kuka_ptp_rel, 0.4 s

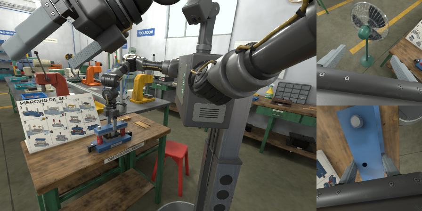R joints 96 19 -117 98 -65 2 121, 515 -158 120, 0 0 -100, -73 68 0, 56. L joints 28 117 14 140 -65 4 -39, 409 449 530, 80 4 -60, -6 -99 -15, 110. Torso joints 794. Base. Camera 237 702 536, 0 -96 -29, -100 -1 6

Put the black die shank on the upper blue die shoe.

R: PTP_REL {A1 0.24, A2 0.11, A3 0.15, A4 -0.05, A5 -0.18, A6 0.31, A7 -0.14}
R: GRIP(67.0)
L: PTP_REL {A1 -0.38, A2 0.19, A3 0.17, A4 -0.04, A5 0.20, A6 -0.09, A7 0.11}
